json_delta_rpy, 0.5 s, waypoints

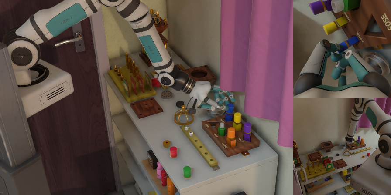R 599 -437 86, 46 -71 -53, 71 65 -26, 14, tips 0 -12 143, -22 7 87, -9 -14 111, -8 14 147, -39 -13 146. Base. Camera -594 -1286 1115, 57 61 -55, 69 -72 -8

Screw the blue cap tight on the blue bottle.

{"arm": {"position": {"x": 1.0, "y": -1.8, "z": -0.7}, "rotation": {"roll": -0.4, "pitch": -0.2, "yaw": -5.5}, "grip": 0.00, "thumb": {"thumb_x": 0.0, "thumb_y": 0.3, "thumb_z": -3.0}, "index": {"index_x": 1.4, "index_y": -0.8, "index_z": 6.2}, "middle": {"middle_x": -2.1, "middle_y": -2.3, "middle_z": -6.6}, "ring": {"ring_x": -0.2, "ring_y": -3.2, "ring_z": -3.7}, "little": {"little_x": 0.1, "little_y": 0.0, "little_z": -0.1}}, "base": {"forward": 0.1, "left": -0.1, "turn_left": 0.0}}
